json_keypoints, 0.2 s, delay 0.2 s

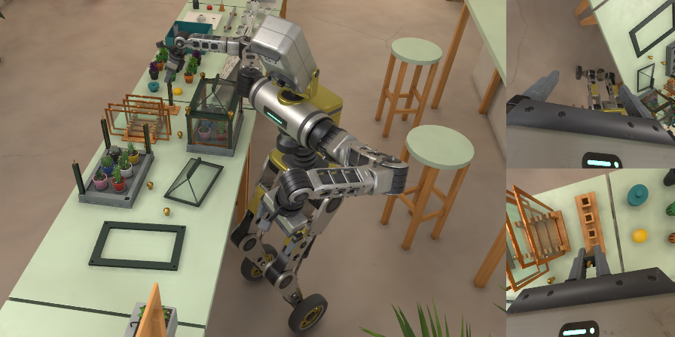R 106 -737 173, 26 -26 -93, -71 -71 0, 16. L 419 375 382, 0 -26 -97, 0 -97 26, 110. Base. Camera 994 979 1315, -48 -58 -66, -79 61 4
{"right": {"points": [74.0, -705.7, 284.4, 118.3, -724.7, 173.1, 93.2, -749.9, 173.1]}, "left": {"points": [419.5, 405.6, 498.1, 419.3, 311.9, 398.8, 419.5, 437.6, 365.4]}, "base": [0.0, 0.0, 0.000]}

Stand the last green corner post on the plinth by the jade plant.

{"right": {"points": [98.8, -688.9, 356.8, 140.2, -708.4, 245.5, 127.9, -724.2, 245.4]}, "left": {"points": [419.5, 405.8, 498.0, 419.4, 312.1, 398.8, 419.5, 437.7, 365.3]}}
